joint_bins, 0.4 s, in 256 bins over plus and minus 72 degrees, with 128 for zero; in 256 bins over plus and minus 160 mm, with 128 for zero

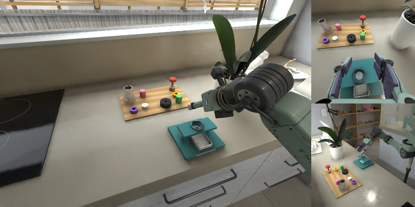R joints 77 85 -52 132 -90 81 28, 668 -17 140, 63 32 -71, 46 -89 0, 60. Torso joints 611. Base. Head 16 37. Camera 239 24 454, 77 22 -61, 27 -96 0

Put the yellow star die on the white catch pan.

99 146 117 102 113 130 148 128 128 128 128 128 128 128
